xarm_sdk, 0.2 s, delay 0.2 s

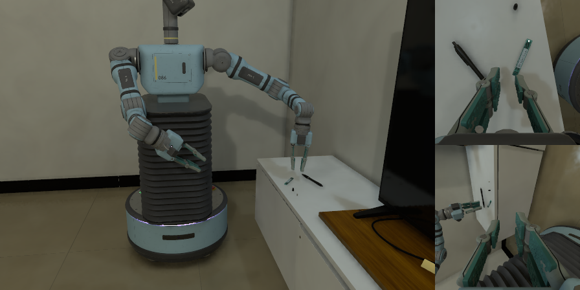R 460 74 584, -22 78 -59, 6 -59 -81, 26. L 291 500 489, 6 -7 -100, -32 -95 5, 25. Camera 1545 0 963, -95 12 -28, 13 99 0
right.set_servo_cartesian([459.7, 74.3, 584.0, -126.1, 4.6, 12.2])
right.set_gripper_position(182)
left.set_servo_cartesian([291.2, 499.9, 488.7, 177.4, -4.4, -18.7])
left.set_gripper_position(175)

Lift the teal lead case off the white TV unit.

right.set_servo_cartesian([459.8, 74.8, 583.5, -126.6, 4.6, 12.2])
left.set_servo_cartesian([296.1, 476.8, 491.9, 179.2, -6.0, -34.5])
